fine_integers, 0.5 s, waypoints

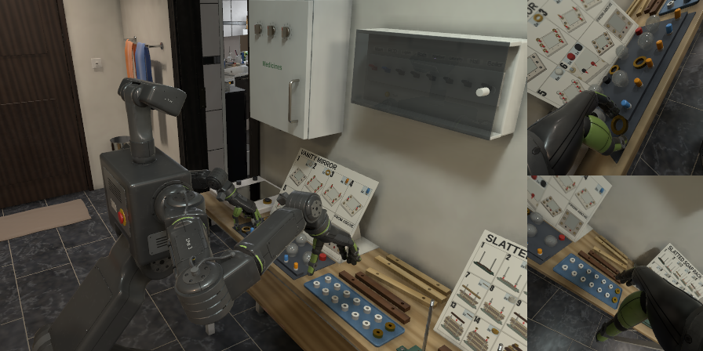R 321 -443 207, -1 0 -100, 100 -1 -1, 96, tips 15 -12 123, 21 106 124, 4 106 125, -13 107 122, -28 104 102. L 418 118 19, -1 0 -100, -85 52 0, 42, tips 15 -19 124, 23 -76 126, 6 -75 125, -10 -40 66, -22 -39 59. Base. Camera -329 -1118 831, 51 77 -38, 83 -56 0
32082,-44268,20738,-22230,-22045,72,9600,1496,-1198,12308,2111,10566,12424,395,10619,12530,-1254,10669,12162,-2815,10436,10223,41798,11770,1938,15356,-27340,-33,4190,1476,-1851,12437,2342,-7559,12567,643,-7522,12508,-1004,-4016,6581,-2173,-3947,5923,0,0,0

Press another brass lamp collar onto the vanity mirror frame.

32078,-44266,20735,-22234,-22052,66,9600,1493,-1192,12310,2112,10562,12425,393,10616,12531,-1256,10666,12164,-2816,10434,10224,41816,11810,1875,15366,-27341,-28,3155,1481,-2522,12439,2347,-7394,12577,642,-6774,12509,-1006,-4017,6583,-2174,-3960,5928,-18,7,0
